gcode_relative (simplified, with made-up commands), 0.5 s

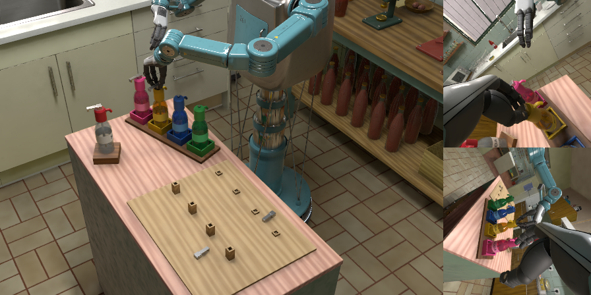R 438 -172 1110, 47 2 -88, 34 92 20, 67, tips 15 6 124, 21 88 126, 4 87 126. L 537 36 1084, 0 1 -100, -28 96 0, 11, tips 16 -33 125, 24 -58 126, 7 -59 125. Base. Camera 1218 1477 2098, -42 -65 -63, -84 55 0

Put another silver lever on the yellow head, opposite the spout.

T2 G91 G1 X0.0 Y0.0 Z0.0 A0.0 B0.0 C0.0 S16.0
T2 M100 (thumb) -2.4 12.4 2.4
T2 M100 (index) 1.8 -9.9 2.1
T2 M100 (middle) 0.3 -6.9 1.1
